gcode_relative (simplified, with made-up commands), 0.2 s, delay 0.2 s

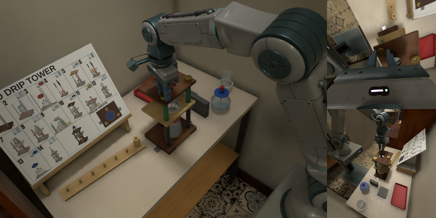R 564 62 287, -1 0 -100, 97 -24 -1, 27. Camera 88 473 844, 54 -46 -70, -69 -72 -7

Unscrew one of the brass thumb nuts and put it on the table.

G91 G1 X-0.1 Y0.0 Z0.0 A0.1 B-0.4 C22.3 S0.0
